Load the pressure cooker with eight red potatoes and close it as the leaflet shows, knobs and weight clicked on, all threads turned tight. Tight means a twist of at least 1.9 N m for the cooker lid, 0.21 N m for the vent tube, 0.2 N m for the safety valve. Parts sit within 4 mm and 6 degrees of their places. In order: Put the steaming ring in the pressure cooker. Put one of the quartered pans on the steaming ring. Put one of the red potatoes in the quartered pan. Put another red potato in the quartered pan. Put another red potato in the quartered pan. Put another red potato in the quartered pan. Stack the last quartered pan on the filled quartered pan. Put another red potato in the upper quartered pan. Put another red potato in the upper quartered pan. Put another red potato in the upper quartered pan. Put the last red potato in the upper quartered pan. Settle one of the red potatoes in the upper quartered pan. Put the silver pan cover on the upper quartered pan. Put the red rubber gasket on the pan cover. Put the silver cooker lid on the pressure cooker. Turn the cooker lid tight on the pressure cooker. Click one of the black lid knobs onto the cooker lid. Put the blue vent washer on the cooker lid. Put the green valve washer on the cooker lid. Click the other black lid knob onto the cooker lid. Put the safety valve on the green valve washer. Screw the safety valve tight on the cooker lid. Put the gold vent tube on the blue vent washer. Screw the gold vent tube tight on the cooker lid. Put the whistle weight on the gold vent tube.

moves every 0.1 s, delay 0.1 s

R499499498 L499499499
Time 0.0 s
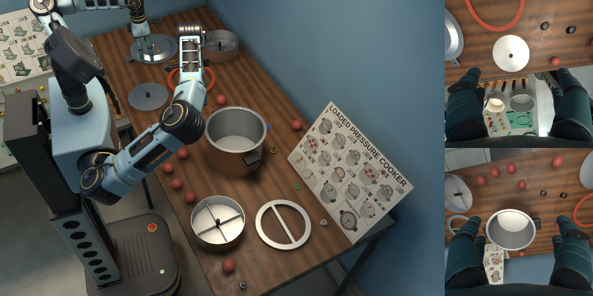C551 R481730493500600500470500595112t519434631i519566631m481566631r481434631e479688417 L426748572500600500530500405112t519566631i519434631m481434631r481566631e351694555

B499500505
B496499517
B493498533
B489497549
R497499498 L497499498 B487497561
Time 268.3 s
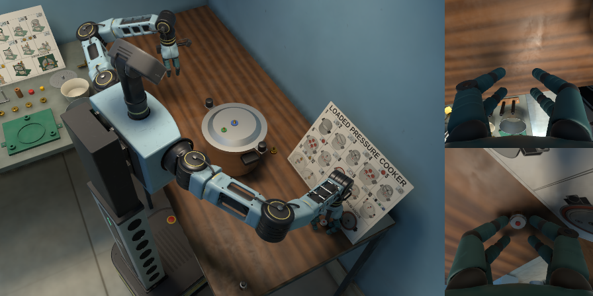C551 R594819413494598484592500461028t519478631i519523631m481521631r481479631e539743377 L452768564500600500528500404039t518528631i519472631m481473631r481527631e379732568

R499497500t500527486i500461476m500463477r500536476
R500486502t500528486i500462476m500474483r500525483
R501471504t500525488i500464479m500478486r500522486
R502457506t500519493i500471486m500485493r500515492
R500450508500499500500t500513496i500479491m500493497r500508497
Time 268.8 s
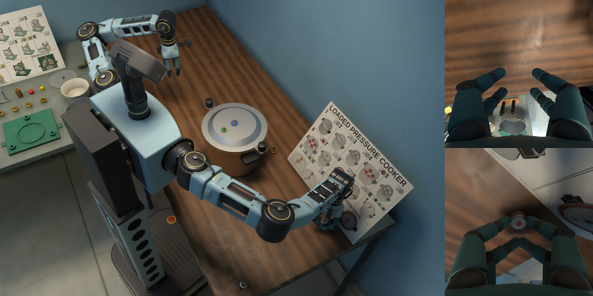C551 R594816413493598484592500461018t519483629i519517630m481505625r481495625e539742376 L453768564500600500528500404039t518528631i519472631m481473631r481527631e379732568

R493447513501493501500t500515495i500474488m500489495r500512494
R482448518502484502500t500519492i500470484m500484491r500516491
R468451527504473502500t500522490i500466481m500480488r500520487
R456454535505464503500t500524488i500463477m500477484r500523484
R449455541506458503500t500527486i500460473m500474481r500526481
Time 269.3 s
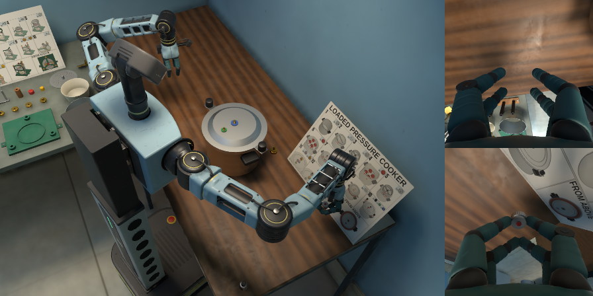C551 R590795419495599485597501475019t519483630i519517630m481506626r481495626e538739374 L453768564500600500528500404039t518528631i519472631m481473631r481527631e379732568

R446456544506455503500i500460474m500475482
R445456545506454502500t500526487
R445457545505453502500e507490510 Le500500499
R445458545504453501500
R445460544504453501500
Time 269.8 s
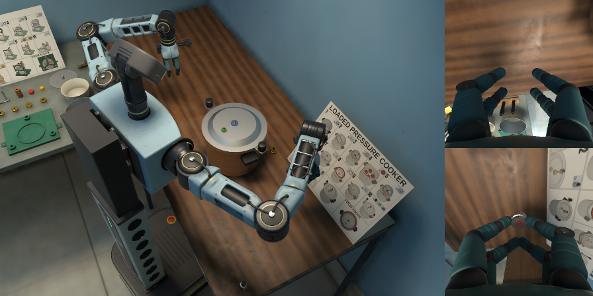C551 R569777437501600492593502537018t519483629i519517630m481505626r481495626e537736374 L452768564500600500528500404039t518528631i519472631m481473631r481527631e379732568

R444466544503453500500
R444472544503453500500
R444481544503453499500e516486535
R445488545503453498500e515484538
R445493545502453497500
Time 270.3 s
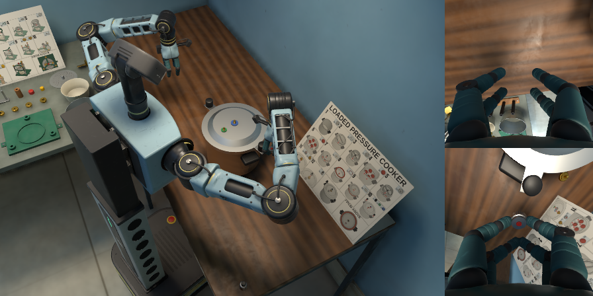C551 R548763456506600498551499586018t519483629i519517630m481505626r481495626e543731384 L452768564500600500528500404039t518528631i519472631m481473631r481527631e379732568

R445495545501453497500
R444497544501453496500
R444497544501454496500
R446498542501455495500e503485559
R450498540500458495500
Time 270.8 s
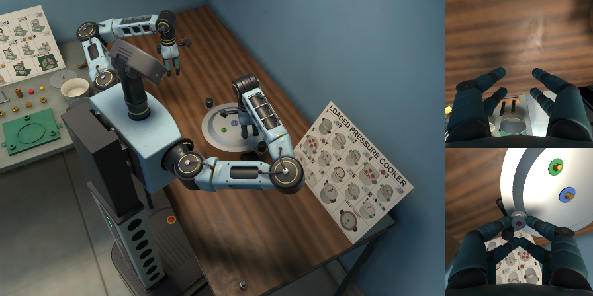C551 R526761475511599505487497599018t519483629i519517630m481505626r481495626e549725404 L452768564500600500528500404039t518528631i519472631m481473631r481527631e379732568

R458500533500465495500 L499499499
R467502525500473497500
R480502514500483498500
R490501506
Rt500521491i500466480m500481488r500519487
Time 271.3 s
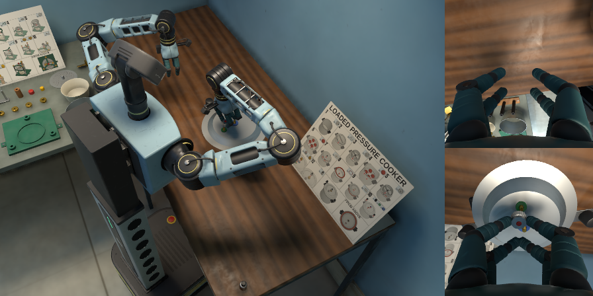C551 R510761489515598510443500582018t519483629i519517630m481505626r481495626e548721424 L452768564500600500528500404039t518528631i519472631m481473631r481527631e379733568

Rt500515495i500473487m500488494r500512494
Rt500511497i500480492m500495498r500506498
Rr500506497
R500504499501500500500t500512496m500494497
R500512498
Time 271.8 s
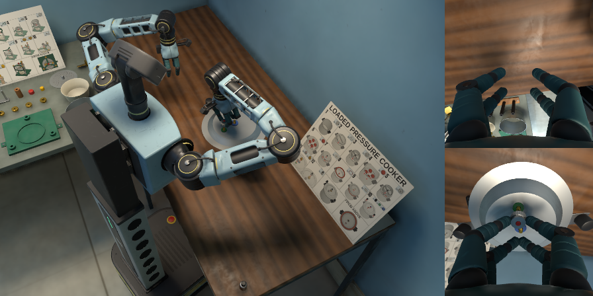C551 R509761489514598510441500581019t519482630i519517630m481506627r481494627e548721425 L452768564500600500528500404039t518528631i519472631m481473631r481527631e379733568

R500517498
R499516497501500501500
R500512498i500481492m500494497r500506497
R499509498
R499507499
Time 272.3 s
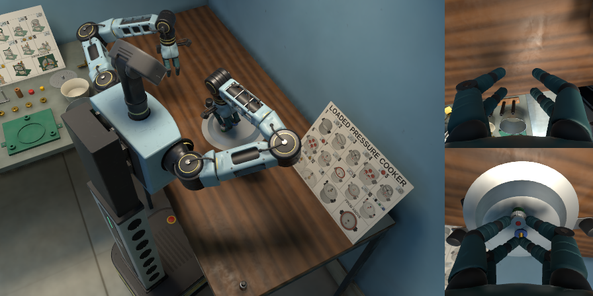C551 R509767489514598511441499581019t519482630i519517630m481506627r481494627e549723424 L452768564500600500528500404039t518528631i519472631m481473631r481527631e379733568

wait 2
Rt500514495i500477490m500490495r500510495
Rt500517493i500473487m500487492r500513492
Rt500520492i500470484m500483490r500517490
R500501498500502499500t500523489i500466480m500480487r500520486
R501501497500511499500i500465479m500479486r500521486
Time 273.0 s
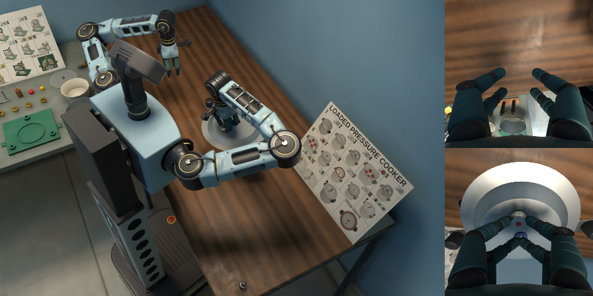C551 R509768489514598512441499581019t519482630i519517630m481506626r481495626e549724424 L452768564500600500528500404039t518528631i519472631m481473631r481527631e379733568

R501501496500524499500t500522490i500467480m500481487r500519487
R502501494500541500500t500520491i500467481m500482488r500518488e497491507
R502501492500556500500i500468482m500483489r500517489e496488509
R501501490500565500500e495487509
R499501490499570500500t500519492i500469483m500484490r500516490e495489510
